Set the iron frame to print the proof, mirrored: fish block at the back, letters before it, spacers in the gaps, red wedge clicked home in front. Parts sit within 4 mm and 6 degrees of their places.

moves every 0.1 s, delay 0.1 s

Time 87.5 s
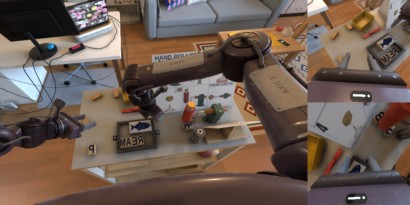C556 R502655336523596517567497426055e552557318 L432642324537574556584500445054e367553232 E492556

hold
R501499500500500500500
hold
hold
R503499500499508500500e494494500
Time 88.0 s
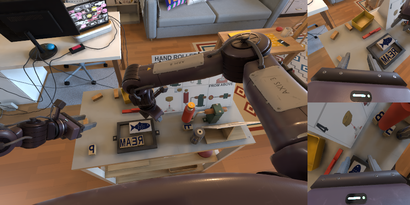C556 R502656336522596517567497426055e552558318 L432642324537574556584500445054e367554232 E492556

R505498502499516501500e490486501 Le500502501
R507498504499519501500e490484501
R509498503499519500500e492486500
R510498503499518500500e493487499 Le500500503
R511499503499518500500e494489499
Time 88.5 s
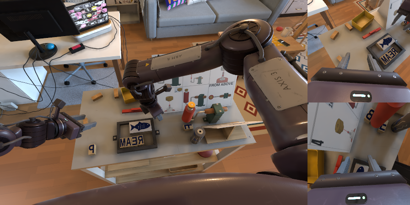C556 R504654338525596509545496411055e549551319 L432642324537574556584500446054e367554232 E492556

R512499503499519500500e496493499
R514499502499519499500e500497500
R515500502499518499500
R515500502499518499500e505501501
R515500503499518500500e503497500
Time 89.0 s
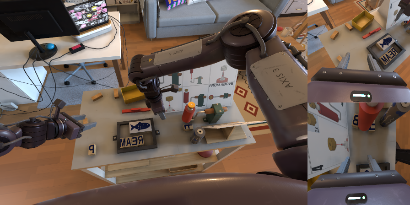C556 R511654339528596497511494401055e549547319 L432642324537574556584500445054e367553232 E492556

R515500503499518500500
R515500502499519499500
R516501502499519499500
R515500502499518500500
R515500502499518500500
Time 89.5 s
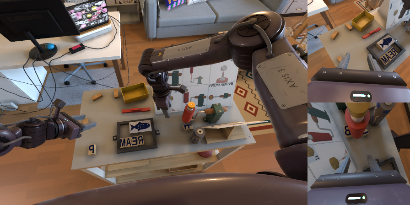C556 R518655341526596486475492404055e554548319 L432642324537574556584500445054e367553232 E492556

R515500502499518500500
R514500502499518500500
R514501502499519500500e506498500
R514501503498519500500e503497500
R514499503498518500500
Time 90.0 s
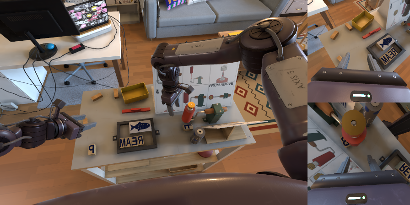C556 R526655343519595476442491419055e560549318 L432642324537574556584500445054e367553231 E492556

R514500503499518500500
R514501502499518500500
R514501502499518500500
R514500503499519501500
R514500503499519501500
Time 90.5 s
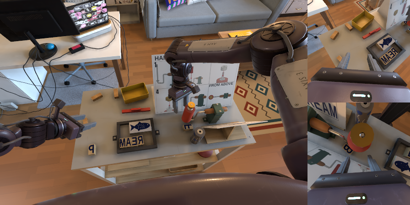C556 R533656345509594468418489444055e567552317 L432642324537574556584500445054e366553231 E492556

R514500503499518501500
R513500503499518501500
R513500504499518501500
R513501504499518501500
R513503502499517501500
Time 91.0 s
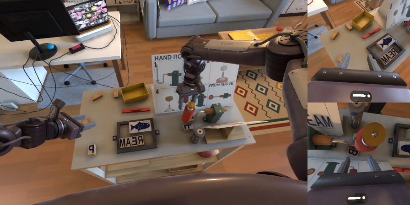C556 R540656347495594465404486477055e577555315 L432642324537574556584500445054e366553231 E492556

R511506500500515501500
R507510497500510501500
R504513494500505500500
R502508495500502500500
hold
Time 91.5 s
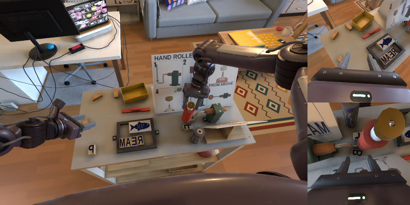C556 R545661347486593467401485501055e583559312 L432642324537574556584500445054e366553231 E492556

R500499499
hold
hold
R501500499500500500506
hold
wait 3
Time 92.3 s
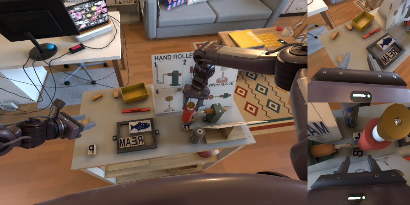C556 R545662347485593466401485501055e583559312 L432642324537574556584500445054e366553231 E492556

hold
hold
R500503497500503500500e498500501
R500507495499506499500
R500512493498506499500
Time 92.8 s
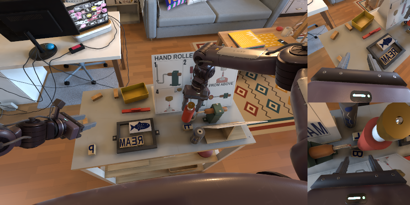C556 R545663347485593467401485504061e584559312 L432642324537574556584500445054e366553231 E492556

R500515492499504500500
R501513493
R501509495
R501505496500500500500
hold
